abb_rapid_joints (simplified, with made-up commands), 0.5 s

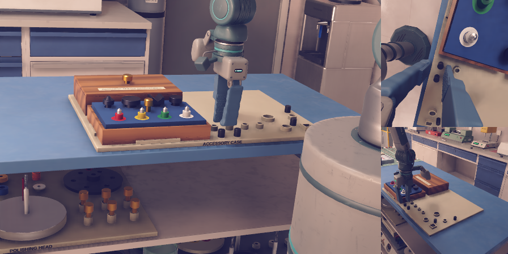R joints -45 32 126 0 22 112, 334 306 55, 0 0 -100, 92 39 0, 29. Torso joints 236. Base. Camera -906 343 455, 94 2 -33, 5 -100 8
MoveAbsJ [-45.2,31.9,125.7,0.2,22.1,111.7], v10, fine, tool0;
g_MoveTo 29.2;
Set_torso [236.3];
Set_base [0.0,0.0,0.0];

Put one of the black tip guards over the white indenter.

MoveAbsJ [-45.2,32.9,125.7,0.1,21.0,111.9], v20, fine, tool0;
